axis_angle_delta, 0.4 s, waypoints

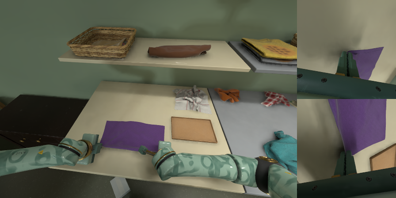R 339 -35 839, 45 0 -89, 89 -1 45, 2. L 342 272 837, 46 -1 -89, 89 -1 46, 2. Base. Head 6 46. Camera 136 8 1406, 69 7 -72, 10 -99 0

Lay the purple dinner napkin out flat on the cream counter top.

right position: 0.0 0.0 0.1; gripper: 1.5
left position: 0.0 0.0 0.1; gripper: 1.5
base: 0.0 0.0 0.0
